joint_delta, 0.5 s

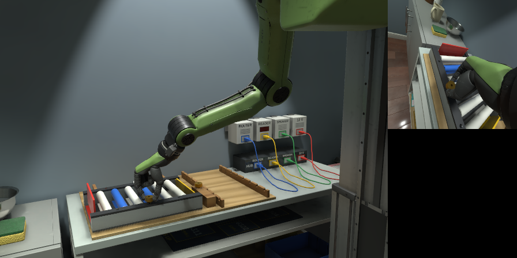R joints -22 31 95 -45 52, 348 -392 81, 0 0 -100, 83 -55 0, 10, tips 15 30 124, 16 65 125, 7 45 62, -10 43 55. Torso joints 925. Base. Camera 438 504 437, -24 -95 -18, -97 25 -3

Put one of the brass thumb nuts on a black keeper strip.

R499500501500501506t490497500i510503500m500500503r500499504 B500500500
